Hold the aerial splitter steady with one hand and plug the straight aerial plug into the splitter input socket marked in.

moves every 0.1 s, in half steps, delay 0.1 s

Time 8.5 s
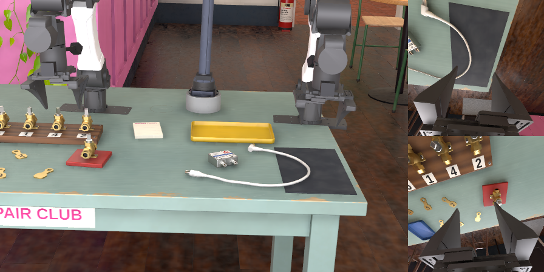C520 R423621623502600501599498490075 L568623609498600500600502491075

hold
L492502502502518499500
L477502503504544495500
L453504505506574494500
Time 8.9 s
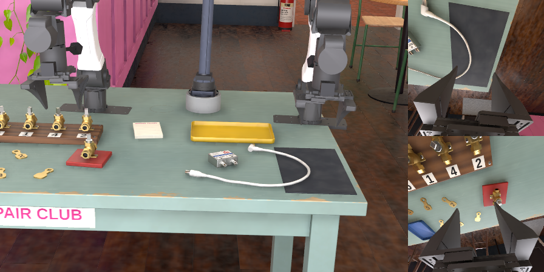C520 R423621623502600501599498490075 L568623609498600500599502489075

L419506504505600493500
L395512494502618495500
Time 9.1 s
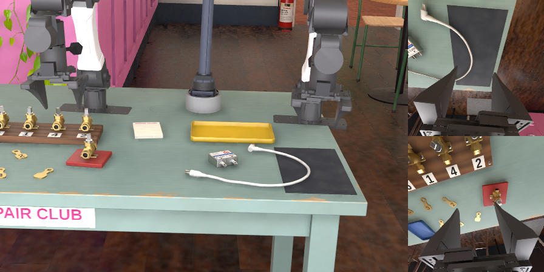C520 R423621623502600501599498490075 L564623609498600500597502474075

L387518483495626496500
L388520476491628496500
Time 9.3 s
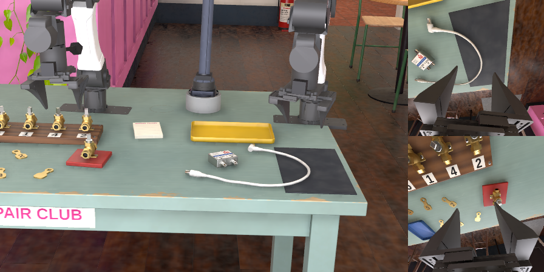C520 R423621623502600501599498490075 L557623610499600500590501456075

L394520475489630497500
L396520471489630497500
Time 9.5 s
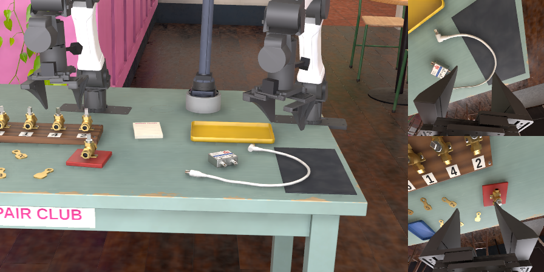C520 R423621623502600501599498490075 L548624610499600500573501431075

L398520470489632497500
L406528475493634495500
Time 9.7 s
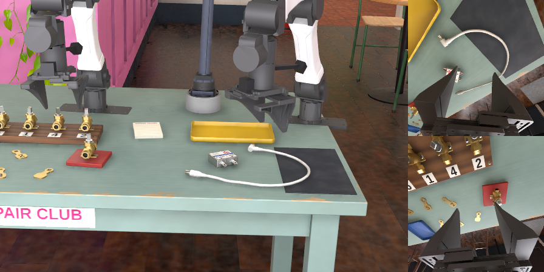C520 R423621623502600501599498490075 L538626610498600499543500410075

L417542488499634494500
L426534492494636494500
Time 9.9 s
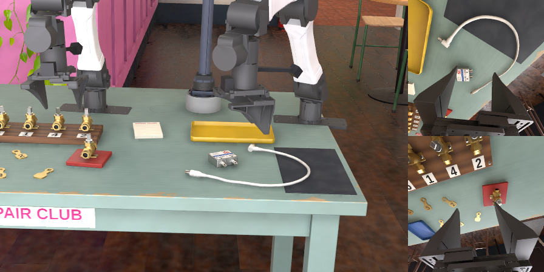C520 R423621623502600501599498490075 L533626610498600499521499402075

L429514490487636498500
L435508492485636497500
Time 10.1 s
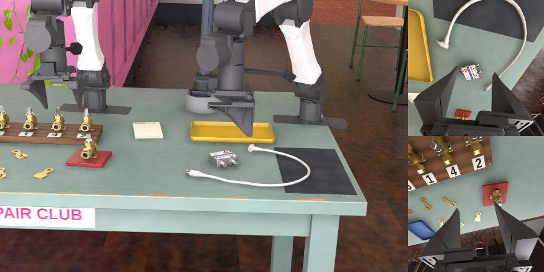C520 R423621623502600501599498490075 L527628610498600499492499400075

L438502490484634499500
L443496487483624502500
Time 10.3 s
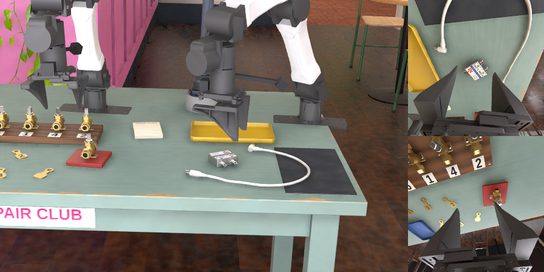C520 R423621623502600501599498490075 L523632612500600500463500407075

L454498490486612503500
L467502493488592502500
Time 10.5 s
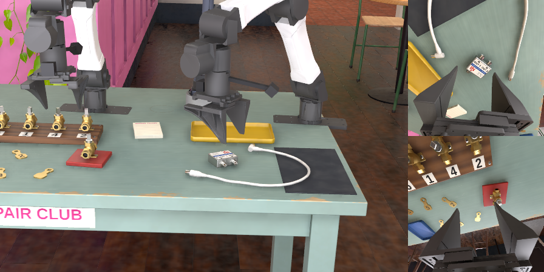C520 R423621623502600501599498490075 L519633613500600500438500422075

L478504496489570501500
L484500495489550501500
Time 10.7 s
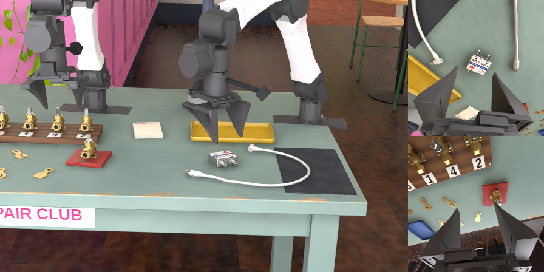C520 R423621623502600501599498490075 L517634613499600499422499438075

hold
hold
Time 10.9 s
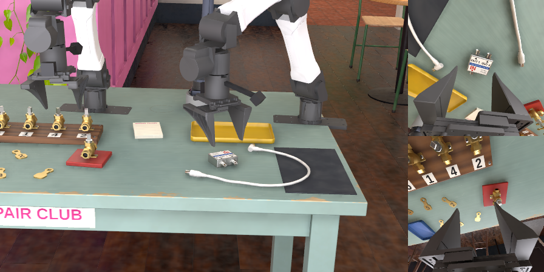C520 R423621623502600501599498490075 L516637614500600500413500450075

hold
hold
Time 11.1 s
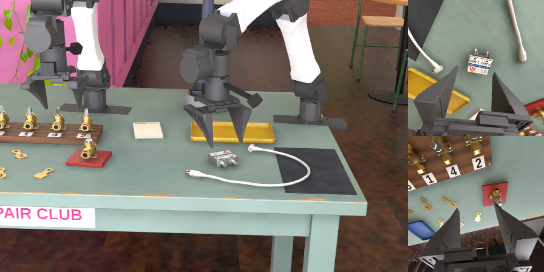C520 R423621623502600501599498490075 L516637613500600499412500453075

hold
hold
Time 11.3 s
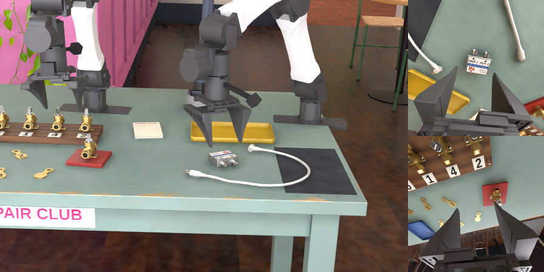C520 R423621623502600501599498490075 L515637613500600499411499454075

L490514489491504500500
L488546486495504498500
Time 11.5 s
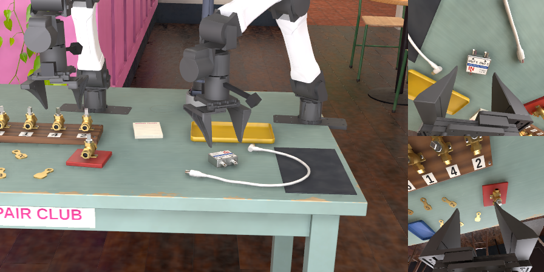C520 R423621623502600501599498490075 L515637613500600499411499455075

L489570488
L495584491497504495500
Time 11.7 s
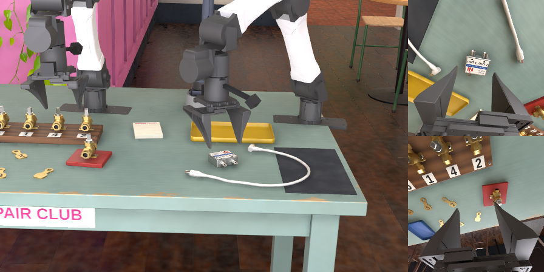C520 R423621623502600501599498490075 L515638612499600498411498455075

L500586496501504493500
L504572498501504493460
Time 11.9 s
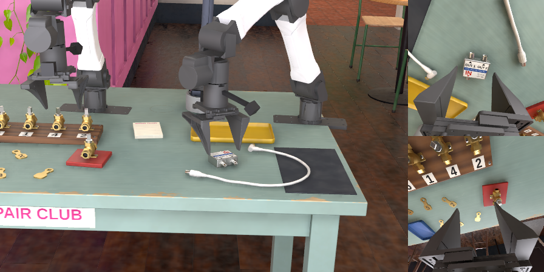C520 R423621623502600501599498490075 L515645613500600498411499454075

L499546494500504496460
L498528492496504497460
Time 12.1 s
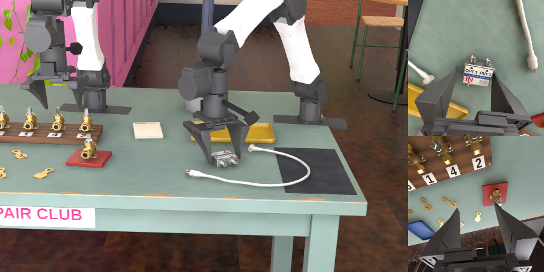C520 R423621623502600501599498490075 L515648613501600499411501455055

L499522494496504497460
L498520496498498496490
L500510509503468496490
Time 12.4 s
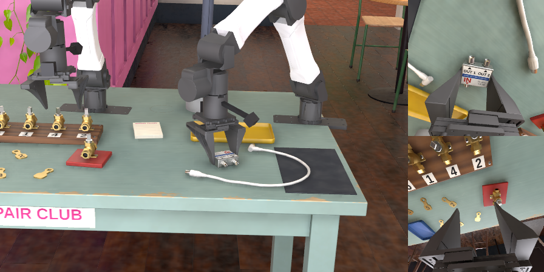C520 R423621623502600501599498490075 L515648613501600499411501455054

L500498522509434495490
L496490527510402497500
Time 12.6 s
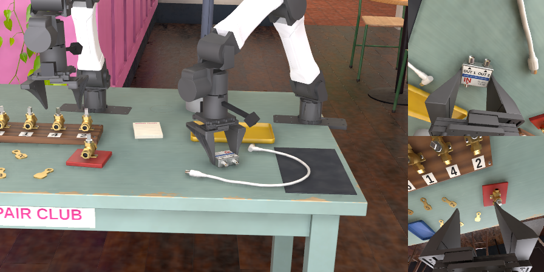C520 R423621623502600501599498490075 L515648613501600499413500451054

L490484528510384497500
L496486522507372496500
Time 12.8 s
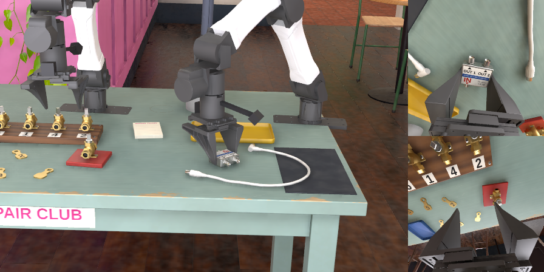C520 R423621623502600501599498490075 L514646613501600500429501430054

L503492519509366495500
L506502520510362493500
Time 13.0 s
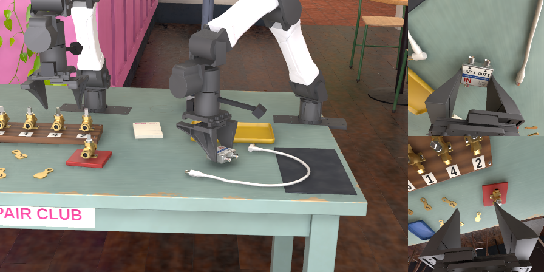C520 R423621623502600501599498490075 L513644613499600500451500413054

L506506524512362493500
L503508523512362493500
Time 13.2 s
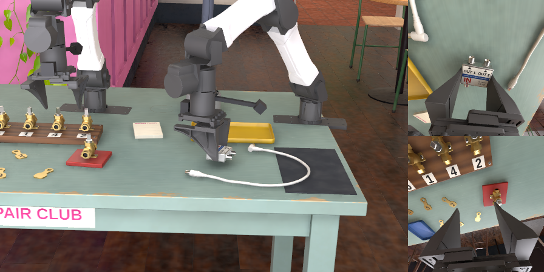C520 R423621623502600501599498490075 L513644613500600501471500404054

L500506522511362494500
L497506520511362494500
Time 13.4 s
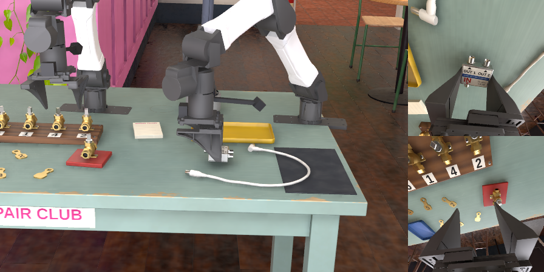C520 R423621623502600501599498490075 L513645613499600502500502400054

L493506517509362495500
L490506515509362495500
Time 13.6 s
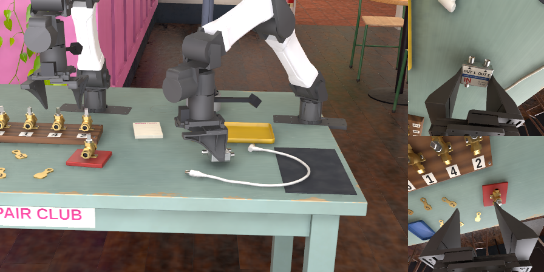C520 R423621623502600501599498490075 L512645613499600502530502405054

L487504509510362497500
L480492501505364504500
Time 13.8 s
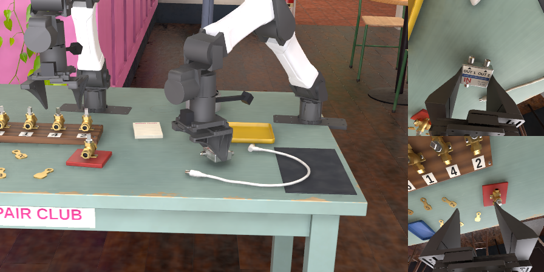C520 R423621623502600501599498490075 L512645614499600502556502417054

L475480495501364511500
L474480493500364513500
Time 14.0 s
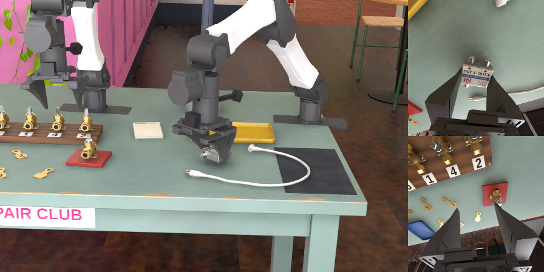C520 R423621623502600501599498490075 L511644613497600501582503443054

L473480492500364513500
L473478492500362513500
